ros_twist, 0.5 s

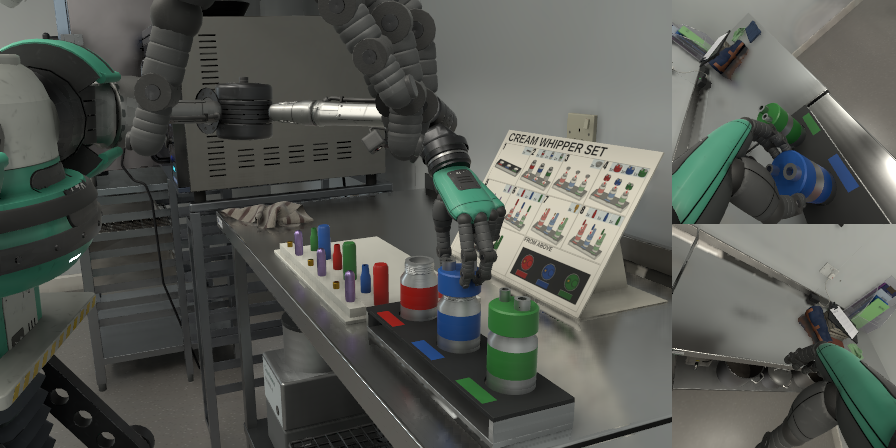R 338 -403 398, -1 0 -100, 98 -19 -1, 96, tips 15 -12 123, 21 106 124, 4 106 125, -13 107 122, -28 104 102. L 553 117 149, 0 0 -100, -28 96 0, 50, tips 16 -14 124, 24 -78 125, 6 -79 124, -10 -43 56, -22 -41 51. Base. Camera 351 -691 426, 5 97 -25, 100 -6 -3

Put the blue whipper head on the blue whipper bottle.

right_twist: {linear: {x: 0.000, y: 0.000, z: 0.000}, angular: {x: 0.00, y: 0.00, z: 0.00}}
right_gripper: {position: 0.096}
right_thumb: {thumb_x: 0.000, thumb_y: 0.000, thumb_z: 0.000}
right_index: {index_x: 0.000, index_y: 0.000, index_z: 0.000}
right_middle: {middle_x: 0.000, middle_y: 0.000, middle_z: 0.000}
right_ring: {ring_x: 0.000, ring_y: 0.000, ring_z: 0.000}
right_little: {little_x: 0.000, little_y: 0.000, little_z: 0.000}
left_twist: {linear: {x: -0.002, y: 0.001, z: -0.002}, angular: {x: -0.01, y: -0.01, z: -1.48}}
left_gripper: {position: 0.035}
left_thumb: {thumb_x: -0.003, thumb_y: -0.001, thumb_z: 0.002}
left_index: {index_x: -0.002, index_y: 0.002, index_z: 0.001}
left_middle: {middle_x: 0.000, middle_y: 0.000, middle_z: 0.000}
left_ring: {ring_x: 0.000, ring_y: 0.000, ring_z: 0.000}
left_little: {little_x: 0.000, little_y: 0.000, little_z: 0.000}
cmd_vel: {linear: {x: 0.000, y: 0.000}, angular: {z: 0.000}}
